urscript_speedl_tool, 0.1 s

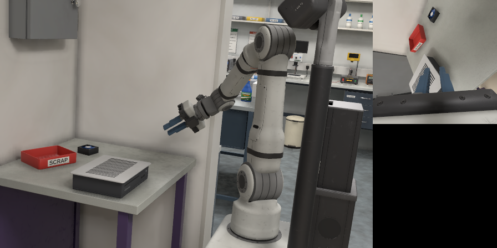R -34 374 1637, -81 58 12, 57 72 40, 19. Camera 544, 2 21 98, 100 -8 0

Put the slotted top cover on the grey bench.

speedl(in_tool([-0.041, -0.001, 0.037, 0.45, -0.52, 0.16]), a=5)
rq_move(212)
